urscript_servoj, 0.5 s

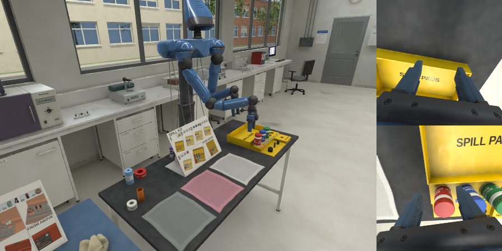R joints -19 29 76 0 -103 13, 584 -39 160, 4 1 -100, -11 99 0, 63. L joints -12 -18 134 -2 -109 11, 331 167 163, 13 0 -99, 1 100 0, 63. Torso joints 817. Base. Camera 1219 -1459 832, -62 68 -39, 75 66 -3
servoj([-0.3401, 0.5114, 1.3326, -0.0058, -1.8054, 0.2247]) # right
rq_move(84) # right
servoj([-0.2133, -0.3057, 2.3463, -0.0275, -1.9100, 0.1943]) # left
rq_move(84) # left
set_torso([0.817])
set_base([0.000, 0.000, 0.0000])

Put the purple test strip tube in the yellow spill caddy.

servoj([-0.3744, 0.2116, 1.7948, -0.0218, -1.9087, 0.2405]) # right
servoj([-0.2145, -0.3063, 2.3467, -0.0283, -1.9093, 0.1952]) # left
